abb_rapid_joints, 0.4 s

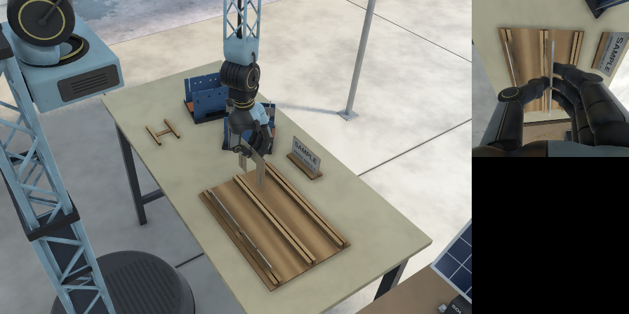R joints 15 56 -12 129 -41 -15 24, 496 -213 1055, 12 -5 -99, 99 -6 13, 0, tips 0 -12 174, 30 8 178, 0 8 177, -30 9 177. Torso joints 898. Camera -106 -1020 1940, 41 61 -67, 83 -56 0
MoveAbsJ [14.5,55.7,-12.3,128.7,-41.4,-15.2,23.8], vmax, fine, tool0;
g_MoveTo 0.0;
Set_thumb [0.0,-12.1,174.4];
Set_index [30.3,7.5,177.6];
Set_middle [0.0,8.1,177.2];
Set_ring [-30.3,8.6,177.0];
Set_torso [898.2];

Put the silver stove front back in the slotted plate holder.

MoveAbsJ [14.2,62.6,-14.4,125.1,-39.9,-19.6,22.2], vmax, fine, tool0;
Set_thumb [0.0,9.9,163.3];
Set_index [30.3,-5.7,171.6];
Set_middle [0.0,-4.8,171.2];
Set_ring [-30.3,-3.3,171.3];
